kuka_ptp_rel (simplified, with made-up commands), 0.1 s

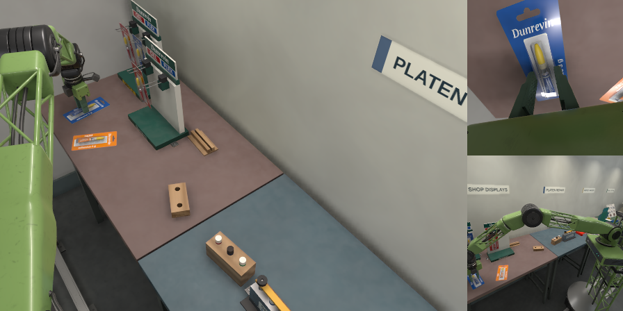R joints -15 74 54 0 52 59, 1094 270 827, 0 0 -100, -70 -71 0, 32. Torso joints 795. Base. Camera -131 -332 1844, 70 0 -72, 2 -100 1

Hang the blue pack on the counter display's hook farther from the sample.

PTP_REL {A1 0.00, A2 0.08, A3 -0.05, A4 0.00, A5 -0.03, A6 0.00}
